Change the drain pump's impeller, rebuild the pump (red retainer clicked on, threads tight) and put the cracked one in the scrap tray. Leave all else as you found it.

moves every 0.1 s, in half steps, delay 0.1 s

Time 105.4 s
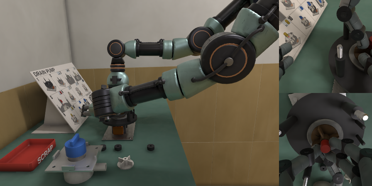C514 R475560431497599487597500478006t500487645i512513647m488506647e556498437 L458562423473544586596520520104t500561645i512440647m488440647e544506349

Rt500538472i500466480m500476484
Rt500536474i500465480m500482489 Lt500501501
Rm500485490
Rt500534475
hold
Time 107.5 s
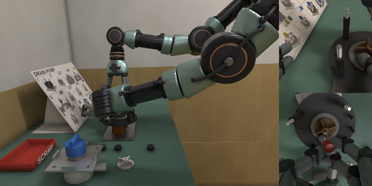C514 R475549431497599487597500478000t500494643i512514648m488494640e556497435 L458562423473544586596519520104t500561645i512440647m488440647e543506349

hold
R499500502
Rt500530480i500460474
hold
R503500502t500528482i500463477m500487491 L505514496
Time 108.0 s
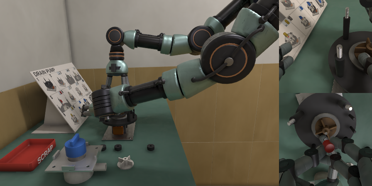C514 R475549431497599487597500478000t500494643i512514648m488494640e556497435 L458562423473544586596519520104t500561645i512440647m488440647e543506349

R520498513498508499500t500523487i500467481m500490494 L505494489
R540494523495518497500t500518491i500471484m500494496 L504472479
R564490533493526496500t500513495i500475487m500498499 L502448471
R584486543493530496500t500508497i500480490m500502501 L503436464
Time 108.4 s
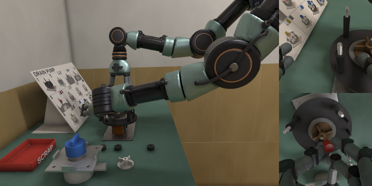C514 R479549434497599485596498471000t500493644i512514648m488495640e559501436 L458560421473545585596521520104t500561646i512440647m488440647e547509348

R594488549495534497500t500505498i500483492m500504502 L505438458
R593492548498536496500i500485493m500505502 L503444457
R580504542501532498500t500505498i500487494m500505502 L500452462
R563522534504528498500i500488495m500505502 L497462467
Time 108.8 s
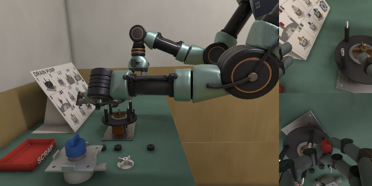C514 R498546444495598482585495448000t500490645i512513647m488497642e575513439 L459547412472545585595523519104t500561646i512440647m488440647e552513343

R540550520504528498500i500489496m500504502 L500480481
R523574509504528500500t500506498
R510590504504522500500t500505498i500490496
R504600500504514500500m500501501
